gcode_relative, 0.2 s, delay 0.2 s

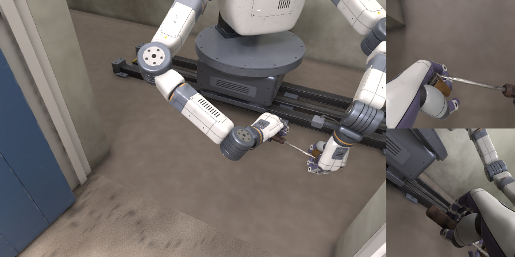R 432 -107 143, -17 59 -79, -47 66 59, 20, tips 15 27 125, 20 62 125, 4 61 125, -13 58 122, -28 59 109. L 532 -17 110, -69 9 -71, -67 30 68, 9, tips 15 -30 123, 22 -52 99, 3 -58 116, -12 -51 94, -20 -31 78. Base. Camera 977 -542 746, -71 22 -67, 29 96 1

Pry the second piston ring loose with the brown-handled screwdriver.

T1 G91 G1 X0.6 Y0.5 Z-0.1 A0.0 B0.0 C0.0 S4.9
T2 G91 G1 X0.0 Y0.0 Z0.0 A0.0 B0.0 C0.0 S0.0
